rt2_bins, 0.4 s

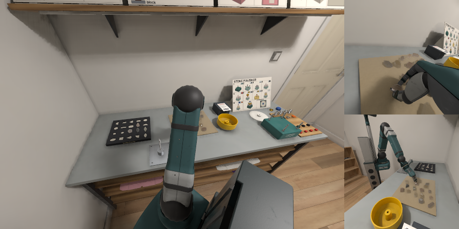R 351 -471 787, 42 0 -91, -1 -100 0, 8, tips 15 29 124, 15 61 125, 6 44 74. Base. Head -51 39. Camera -6 106 1443, 49 -60 -63, -78 -63 0

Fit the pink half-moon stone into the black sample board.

0 129 128 128 127 161 166 246 128 129 127 128 127 128 128 128 127 128 128 128 128 128
